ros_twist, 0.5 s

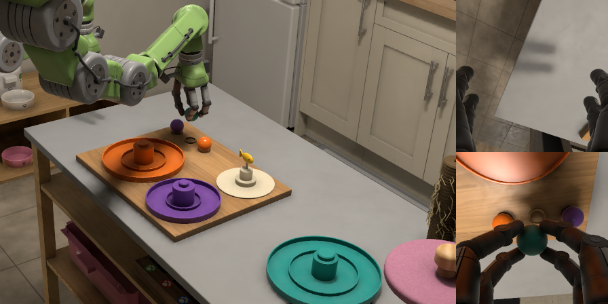R 636 -52 113, 9 2 -100, 24 97 4, 16, tips 19 -16 146, 18 16 146, -18 16 146, -18 -16 146. L 555 285 110, 0 0 -100, 20 -98 0, 126, tips 18 74 147, 18 -74 147, -18 -74 147, -18 74 147. Base. Camera -675 -1271 982, 67 56 -48, 66 -75 5

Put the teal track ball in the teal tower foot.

right_twist: {linear: {x: -0.129, y: -0.161, z: 0.109}, angular: {x: 0.00, y: 0.03, z: -0.25}}
right_gripper: {position: 0.001}
right_thumb: {thumb_x: -0.001, thumb_y: 0.005, thumb_z: 0.000}
right_index: {index_x: 0.000, index_y: -0.002, index_z: -0.001}
right_middle: {middle_x: 0.000, middle_y: -0.002, middle_z: -0.001}
right_ring: {ring_x: 0.000, ring_y: 0.003, ring_z: -0.001}
left_twist: {linear: {x: 0.000, y: 0.000, z: 0.000}, angular: {x: 0.00, y: 0.00, z: 0.00}}
left_gripper: {position: 0.126}
left_thumb: {thumb_x: 0.000, thumb_y: 0.000, thumb_z: 0.000}
left_index: {index_x: 0.000, index_y: 0.000, index_z: 0.000}
left_middle: {middle_x: 0.000, middle_y: 0.000, middle_z: 0.000}
left_ring: {ring_x: 0.000, ring_y: 0.000, ring_z: 0.000}
cmd_vel: {linear: {x: 0.000, y: 0.000}, angular: {z: 0.000}}
